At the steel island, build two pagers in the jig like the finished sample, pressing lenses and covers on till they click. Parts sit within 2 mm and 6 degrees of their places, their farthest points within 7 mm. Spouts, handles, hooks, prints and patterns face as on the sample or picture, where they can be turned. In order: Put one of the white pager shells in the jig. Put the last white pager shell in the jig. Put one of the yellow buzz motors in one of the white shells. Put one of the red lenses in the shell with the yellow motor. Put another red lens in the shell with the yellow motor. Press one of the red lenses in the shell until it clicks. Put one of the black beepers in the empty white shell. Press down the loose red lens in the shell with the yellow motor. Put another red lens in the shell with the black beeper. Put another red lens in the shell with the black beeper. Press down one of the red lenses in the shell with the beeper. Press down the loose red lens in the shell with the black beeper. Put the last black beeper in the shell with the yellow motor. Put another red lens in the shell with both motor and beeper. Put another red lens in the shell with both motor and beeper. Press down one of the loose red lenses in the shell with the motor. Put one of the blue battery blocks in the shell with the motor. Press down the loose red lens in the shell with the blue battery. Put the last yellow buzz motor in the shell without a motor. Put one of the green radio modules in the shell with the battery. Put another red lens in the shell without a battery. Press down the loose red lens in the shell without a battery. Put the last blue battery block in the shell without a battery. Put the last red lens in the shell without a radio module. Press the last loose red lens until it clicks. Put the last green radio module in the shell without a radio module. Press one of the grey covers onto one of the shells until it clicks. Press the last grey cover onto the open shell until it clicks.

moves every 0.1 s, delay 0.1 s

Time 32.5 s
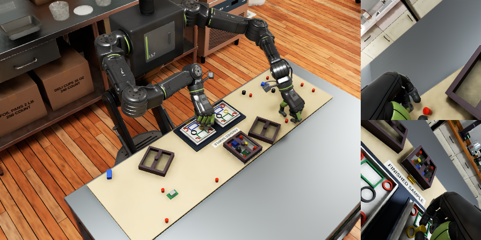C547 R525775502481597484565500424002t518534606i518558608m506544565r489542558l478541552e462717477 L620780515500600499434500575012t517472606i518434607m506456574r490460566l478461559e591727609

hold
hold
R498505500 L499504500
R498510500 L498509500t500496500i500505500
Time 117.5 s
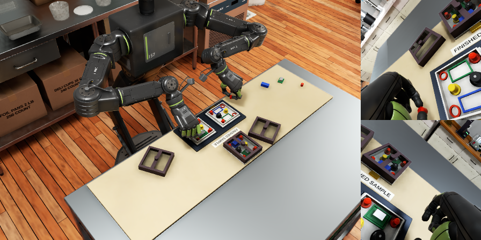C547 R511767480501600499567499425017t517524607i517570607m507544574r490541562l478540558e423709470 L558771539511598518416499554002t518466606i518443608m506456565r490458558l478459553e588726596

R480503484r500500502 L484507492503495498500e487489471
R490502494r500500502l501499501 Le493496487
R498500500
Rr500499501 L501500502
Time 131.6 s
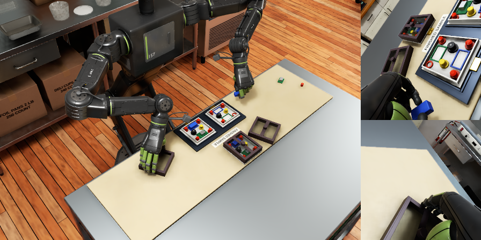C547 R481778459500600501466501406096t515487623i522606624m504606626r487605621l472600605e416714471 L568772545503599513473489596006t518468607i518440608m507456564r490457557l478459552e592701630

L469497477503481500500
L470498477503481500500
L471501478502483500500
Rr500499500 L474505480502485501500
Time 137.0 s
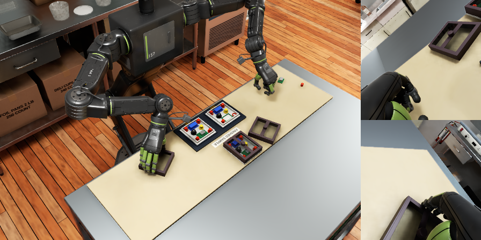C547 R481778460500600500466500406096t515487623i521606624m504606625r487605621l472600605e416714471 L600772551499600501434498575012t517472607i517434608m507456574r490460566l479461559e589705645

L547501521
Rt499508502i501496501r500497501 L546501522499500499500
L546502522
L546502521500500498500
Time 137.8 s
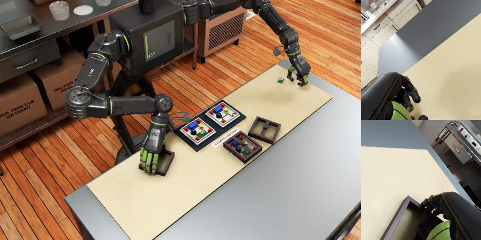C547 R481778460500600501466500406096t515487623i522606624m504606625r488605621l472600605e416714471 L642776571500600501434499575012t517472607i517434608m507456574r490460566l479461559e586709651

L516507508
L506504504
hold
L498499500
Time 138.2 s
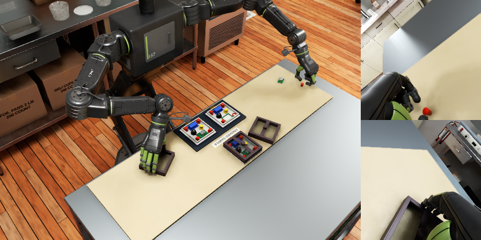C547 R482778460500600500466500406096t515487622i522606624m504606625r488605621l472600605e416714471 L651779575500600500434500575012t517472607i517434608m507456574r490460566l479461559e588709649

hold
hold
hold
L498498500
L497498500
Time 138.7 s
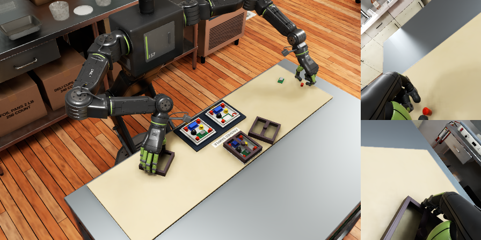C547 R481778460500600500466500406096t515487622i522606624m504606625r488605621l472600605e416714471 L651779575501600500434500575012t517472607i517434608m507456574r490460566l479461559e588709649

hold
hold
hold
Rt500508503m499497501r500498501 L498504500
L498508500t500495500i500505500
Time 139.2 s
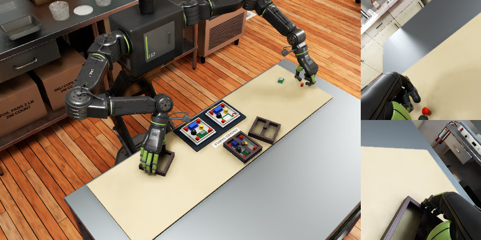C547 R481778460500600500466500406096t515487622i522606624m504606625r488605621l472600605e416714471 L651779575501600500434500575012t517472607i517434608m507456574r490460566l479461559e587709649

L499507500
hold
Li501505500
Li501505500
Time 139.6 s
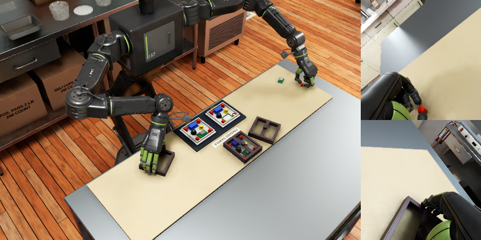C547 R481778460500600501466500406096t515487623i522606624m504605626r488605622l472600605e416714471 L651782575501600500434500575006t517468607i518438608m507456574r490460566l479461559e588710648

Lt500499500i501505500
Ri499497501m500498500r500499500 Lt500497500i500505500
Lt500500499i500501499
Lt500498498i500502498m500500498r500500499l500500499
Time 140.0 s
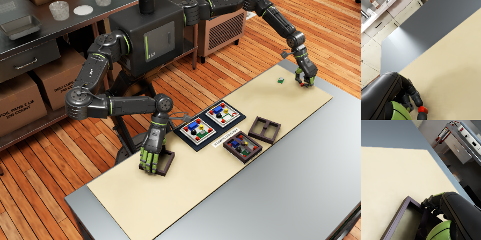C547 R481778460500600501466500406096t515487623i521606624m504606626r488605622l472600605e416714471 L651782575501600500434500575002t517467607i519443608m507456574r490460566l479461559e588710648

Lt501497498i501503498m500500497r500500497l500500497
Lt501496498m500500497
Li501504499m500500497r500500497
L498499500m500500497r500500497l501499498
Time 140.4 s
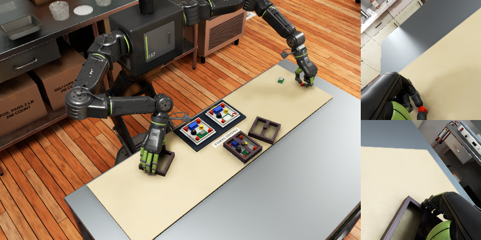C547 R481778460500600501466501406096t515487623i521606624m504606625r487606621l472600605e416714471 L651782575501600500434500575002t517466606i519443608m507456572r490460564l479461558e588710648

L498498500t500496499m500500497l501499498
L496493499m500500497r500500497l501499498
L492488497500502500500i500504498m500500497l500500498
L481486490501505499500
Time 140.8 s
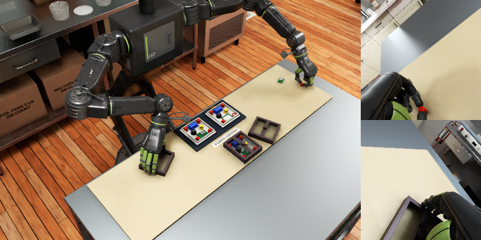C547 R481778460500600501466501406096t515487623i521606624m504606625r487606621l472600605e416714471 L650781575501600500434500575001t517466606i519443608m507456568r491460560l479460555e588710649

L469487482502508498500m500500497r499499498l500499498
L461488477502511497500
L458489475502512497500
Rt498508502r500498501 L456491474502512497500e501494496
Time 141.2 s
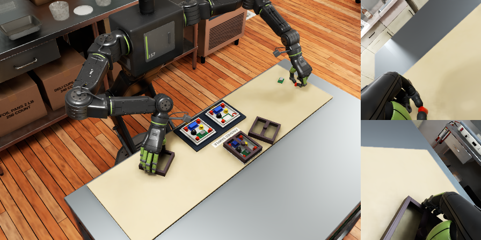C547 R481778460500600501466501406096t515487623i521606624m504606625r487606621l472600605e416714471 L641777569503600502441500581001t517466606i518443608m507456565r490459558l479459553e587708651

L455492474502512497500m500499500r500499499e503493491
L456492474502512496500e503493491
L456493474501512496500e504494488
L456494474501512497500
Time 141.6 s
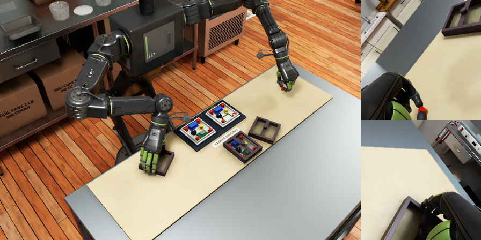C547 R481778460500600501466500406096t514487623i521606624m504606625r487606622l472600605e416714471 L620773556510599504460500591002t517466606i518443608m507455564r490458557l479459552e588706648

L456495475501513497500
Rt501507502r500499500 L456496475501513497500
L456496475501512497500
L456496475500512496500e505493472
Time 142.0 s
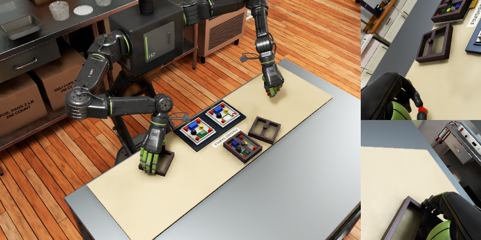C547 R481778459500600501466500406096t514487623i521606624m504606625r487606622l472600605e416714471 L604771545515599504475500597002t517466606i518443608m507455564r490458557l479459552e590704640

L456497475500512496500e504491469
L456498475500512497500e503493466
L457499475500512497500e502495464
L457500475499512496500e500498461
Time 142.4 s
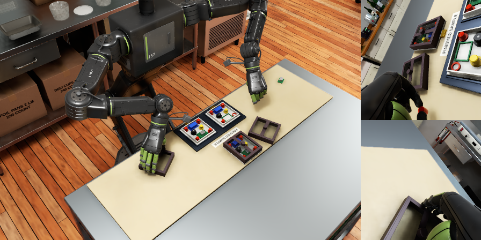C547 R481778459500600501466500406096t515487623i521606624m504606625r487606622l472600605e416714471 L585770533521598501494500600002t517466606i518443608m507455564r490458557l479459552e592701627

L459502477499512496500e498498462
L468505482499509497500e498501470
L479507488499506499500
L490505495500503500500
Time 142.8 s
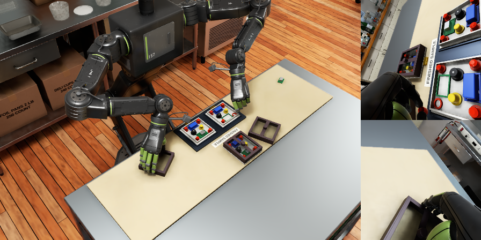C547 R481778459500600501466501406096t515487623i521606624m504606625r487606622l472600605e416714471 L566771521527596496513501599002t517466606i518443608m507455564r490458557l479459552e591700611

L497501500500501500500
hold
hold
hold
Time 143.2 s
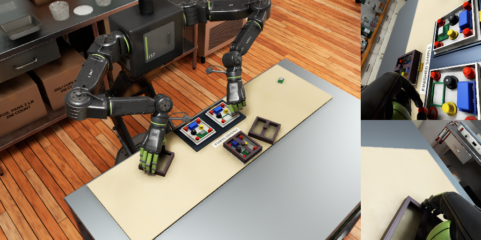C547 R481778459500600501466501406096t515487623i521606624m504606625r487606622l472600605e416714471 L563773520527596495516501599002t517466606i518443608m507455564r490458557l479459552e591701609

hold
L501499501
L502499501
hold
hold
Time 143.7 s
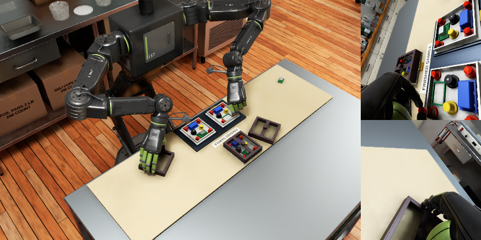C547 R481778459500600501466501406096t515487623i521606624m504606625r487606622l472600605e416714471 L563773520527596495516501599002t517466606i518443608m507455564r490458557l479459552e591701609

hold
Rt499507502i501497501r500498501 L499506502499500500500
L498512502498501500500t500497499i501505497r500499500
L498510501
L499505501500500501500
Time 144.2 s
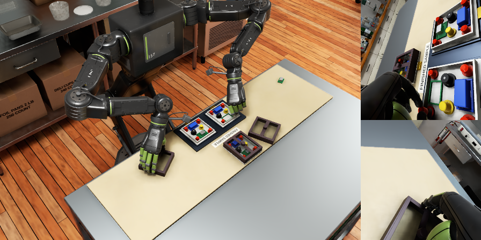C547 R481778459500600501466501406096t514487623i521606624m504606625r487606622l472600605e416714471 L563776520527596494516502599002t517466606i518443608m507455564r490458557l479459552e592703609

Rr500499500 L500501501501500507500
L500500502502500514500
L501501501503500517500
L501501501503500517500
